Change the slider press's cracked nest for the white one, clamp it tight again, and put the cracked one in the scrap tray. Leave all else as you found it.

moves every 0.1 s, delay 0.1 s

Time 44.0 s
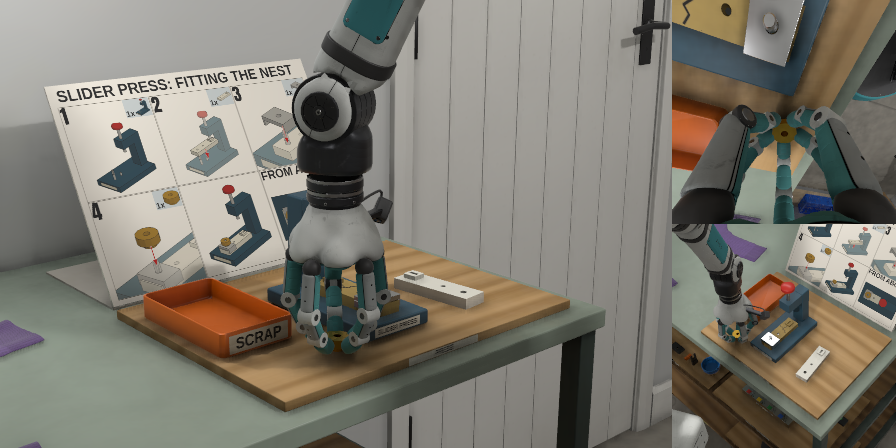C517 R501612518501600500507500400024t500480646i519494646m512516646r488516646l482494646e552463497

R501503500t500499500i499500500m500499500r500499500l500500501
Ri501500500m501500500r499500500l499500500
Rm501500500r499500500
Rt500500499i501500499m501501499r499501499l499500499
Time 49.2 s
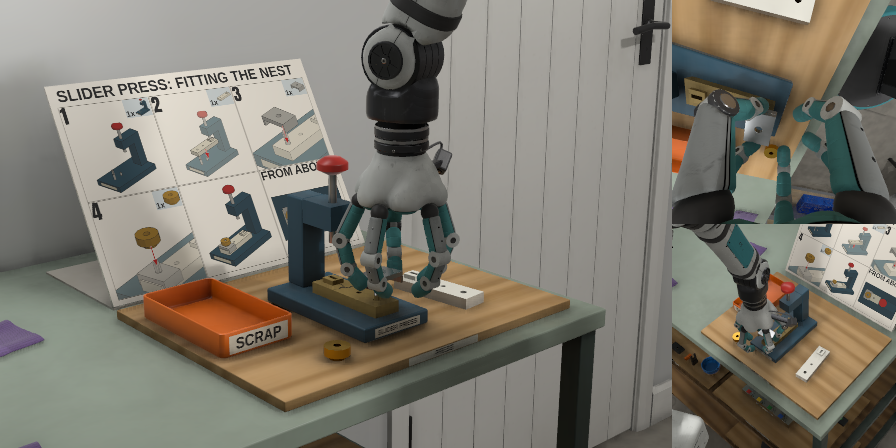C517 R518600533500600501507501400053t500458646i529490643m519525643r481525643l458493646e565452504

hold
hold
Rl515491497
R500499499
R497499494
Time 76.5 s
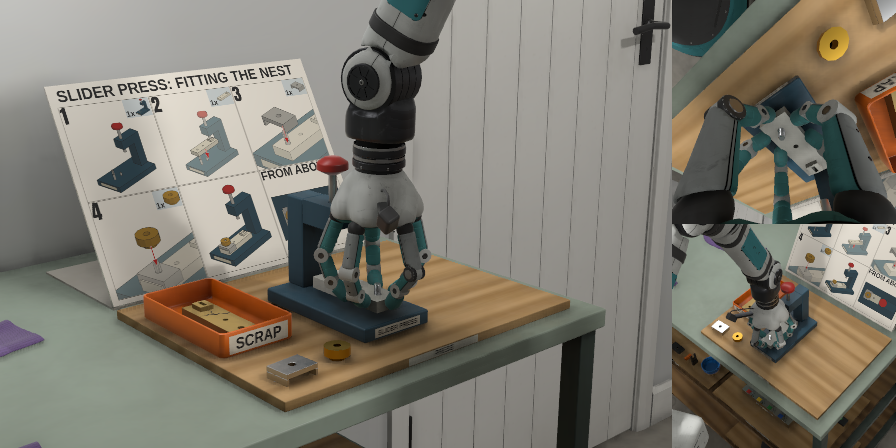C517 R512608542498600502435497576048t500470643i524492643m523524645r477524644l476492642e560460509

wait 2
R501500500t500505498i495500498m489492495r511491495l505500498
Rt500502499i498500499m495498498r505498498l502500499
Rt500499500i501500500m500501500r500501500l499500500
Rm500501500r500501500
Rt500499500i501500500m500501500r500501500
Rt500499500i501499500m500501500r500501500l499499500
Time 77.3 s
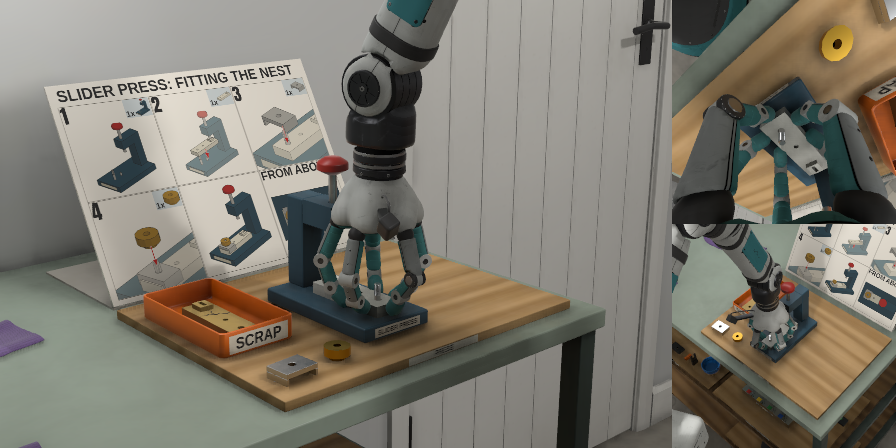C517 R512609542498600502435497576051t500469644i526492643m525525645r475525645l475493643e560461509

Rt500497500i503499500m501503500r499503500l497498500
Rt500492501i511496502m502508501r497508501l489496502
Rt500487502i516494503m505514501r495514501l484494503
Rt500488502i515494503m504514501r496512501l484495503
Rt500489502i511496502m502508501r498507501l488496502
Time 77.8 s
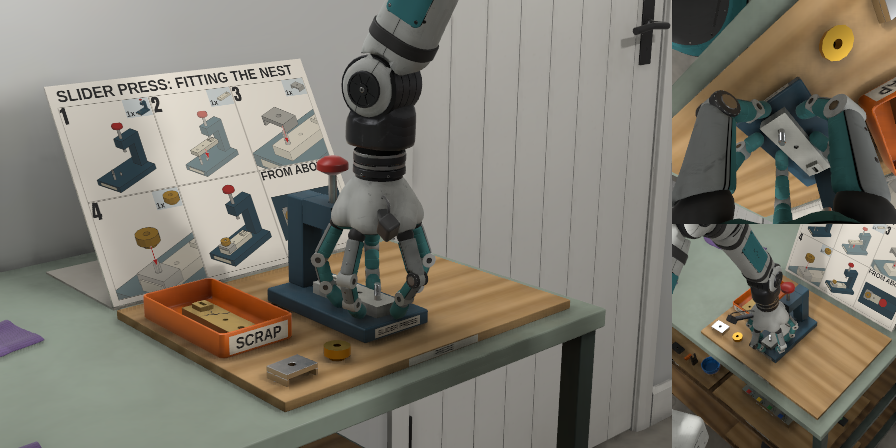C517 R512610542498600502435497576069t500460645i537488645m528534646r472534645l464488645e560461509

Rm500503501
Rt500497501i505499501m499500501l493498502
Ri504499501
Ri504499501l494498501
Rl494498501
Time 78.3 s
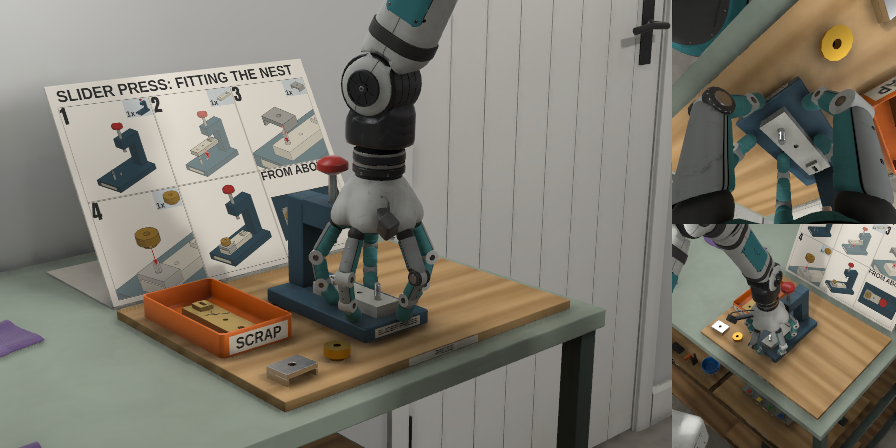C517 R512609542498600502435497576080t500452647i545485646m529539647r471538646l456486646e560461509

hold
R502499500l495499501
R502493500
R501485499i501500500
R502478494i499500500l502500500
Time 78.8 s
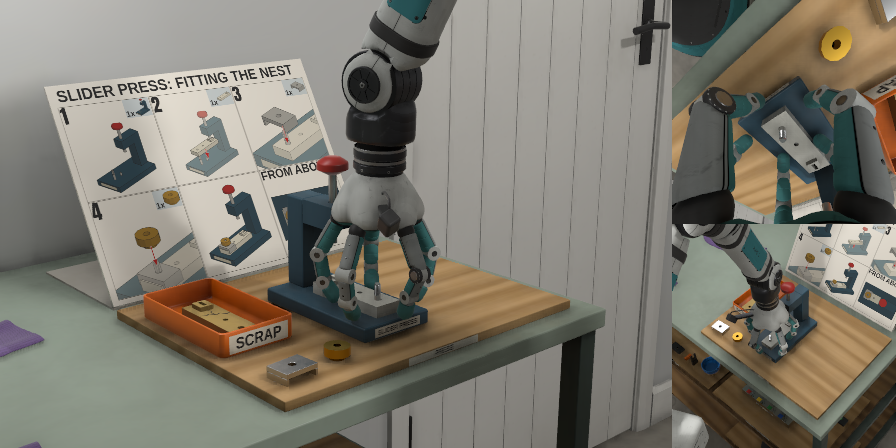C517 R512607542498600502435497576080t500452647i547485647m529539647r471538646l451484647e560460509

R504478486t500502500i498501500m499499500r501499501
R502485471t500505500i494502500m497496500r503497501l506502500
R496493459500499500500t500508500i492503500r505494500l508503500
R482499456500498499500t500505500i495502500m497496500r504496500l510503500
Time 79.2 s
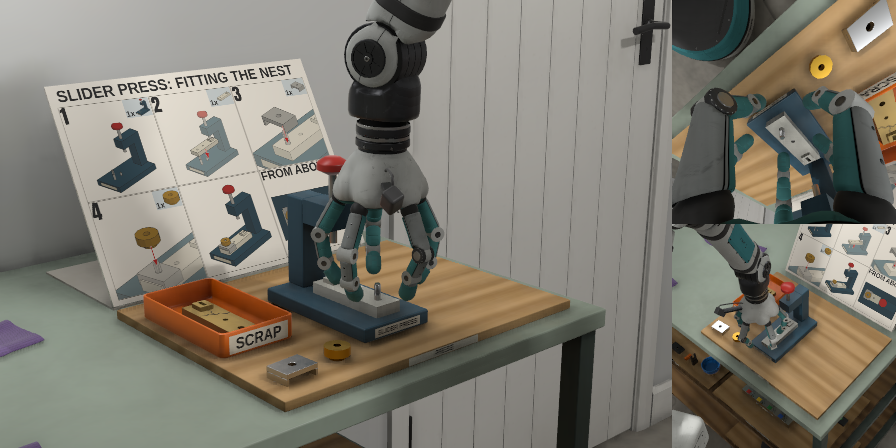C517 R512600533497600502435497576076t500454647i544486647m527537647r472537647l454485647e563454504

R470503459499497499500t500505500i494502500m497496500r504495500l506502500
R464505462498497499500t500504500i495501500m497496500l506502500
R465505464498497499500t500502499i496501499m498498499r502497499l503501499
R471507469499497499500t500508498i489503497m494491497r507491497l511504497
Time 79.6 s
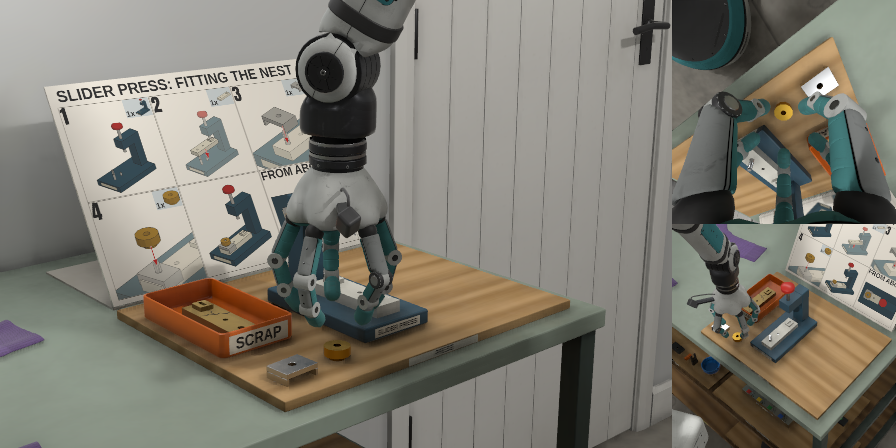C517 R499602516499600501432499573063t500461647i538488647m524533647r477532647l462488647e557456495

R478510475499498500500t500501500i499500500m499499500r501499500l502501500
R486512482m500500501l499500501
R493511489l496499501
R498506495
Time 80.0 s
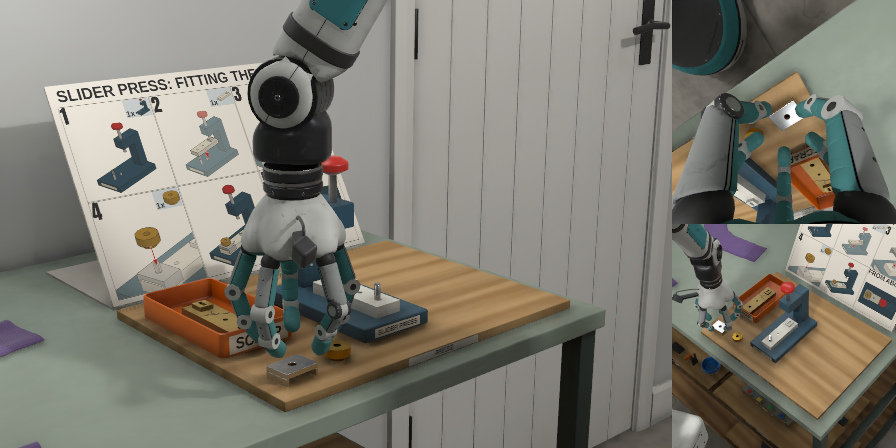C517 R490606506500600500430500572057t500463646i535489646m522530646r479529646l465489647e550462489

R500502499
hold
hold
R500505501500499500500
R500511501
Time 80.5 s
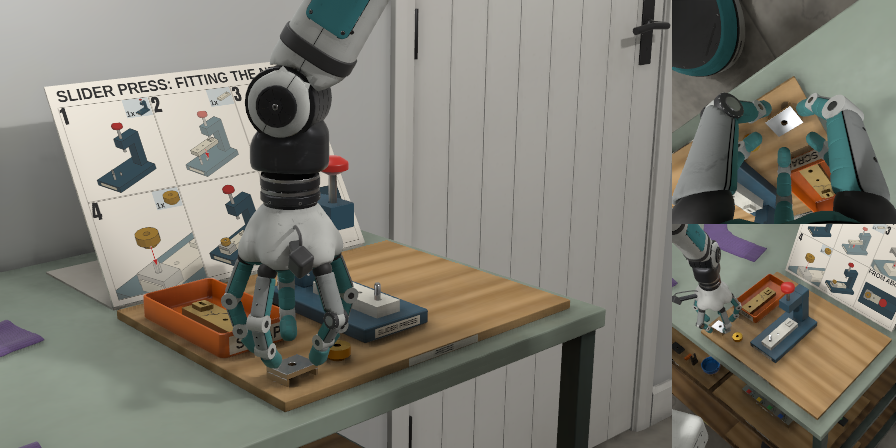C517 R490608505500600500430500572059t500463646i536488647m523531647r478530647l464489647e549463489

R501513501500499500500
R501511501
R501506501
hold
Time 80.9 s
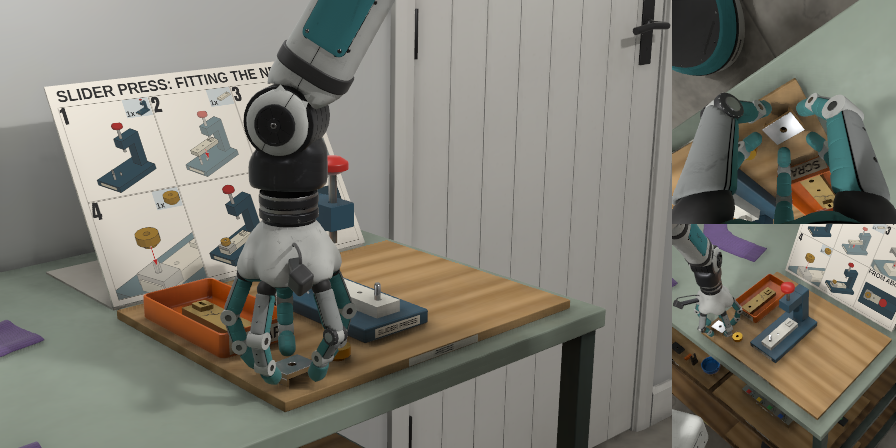C517 R489613506500600500429500571059t500463646i536488647m523531647r478530647l464489647e547467490

hold
Rt500501500i498501500m499498500r501498500l502500500
Rt500505500i495502500m497496500r503495500l505501500
Rt500508500i492503500m495493500r505493500l508502500
Rt500511500i490503500m493491500r507491500l510503500
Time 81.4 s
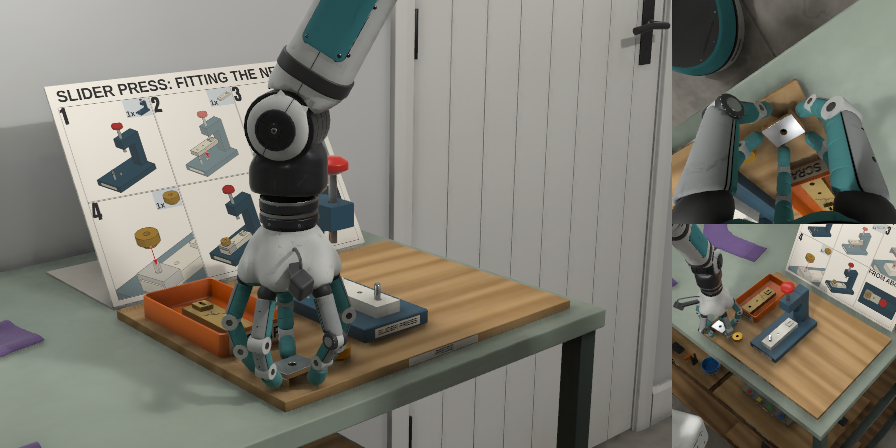C517 R489614506500600500429500571054t500465646i533489647m521529647r480528647l466489647e546468490

Rt500511500i489504500m493490500r507490500l511504500
Rt500501500i497501499m498498499r502497499l503501499
Rt500501498i493502496m497496496r503495496l507502496
Rt500503496i488504493m494492494r506491493l512504493
